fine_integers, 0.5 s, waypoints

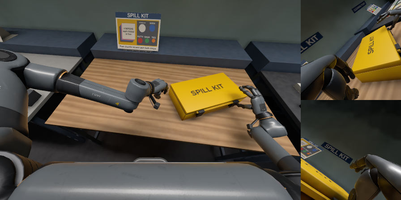R 503 -565 151, 86 16 -48, 47 9 88, 96, tips 17 -11 122, 29 104 124, 6 107 125, -18 107 121. L 472 -61 212, 21 -17 -96, -72 64 -27, 23, tips 17 -27 123, 25 -67 124, 6 -67 124, -13 -40 67. Base. Head 0 55. Camera 122 0 655, 57 0 -82, 0 -100 0
50268,-56515,15059,14365,17382,10289,9600,1678,-1131,12152,2888,10427,12409,560,10668,12487,-1794,10657,12143,47183,-6126,21186,-12370,27316,-3664,2328,1699,-2694,12324,2532,-6668,12428,560,-6676,12447,-1311,-4034,6670,0,0,0,14,9614

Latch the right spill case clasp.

49424,-56798,15162,14325,17338,10340,9600,1914,-744,12260,2886,10535,12362,560,10688,12484,-1751,10676,12139,47070,-5764,21283,-12401,27334,-3650,5334,1700,-975,12325,2645,-8311,12431,560,-8323,12447,-1327,-4044,6644,0,-7,-2,30,9548
